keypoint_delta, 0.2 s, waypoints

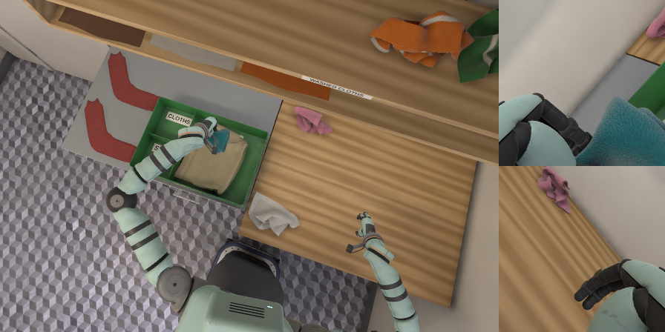R 422 1144 6, 0 100 0, 23 0 97, 44, tips 13 11 104, 18 67 105, 4 68 105. L -142 1070 366, 0 100 1, -36 1 -93, 12, tips 13 -16 105, 18 -41 105, 4 -42 107. Base. Camera 2073, 0 98 21, 100 0 0

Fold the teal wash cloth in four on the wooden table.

R502501499498499497500499505t500499500i500500500m500500500 L502499499504501512495501489t503461485i496522488m501514492 B499445497
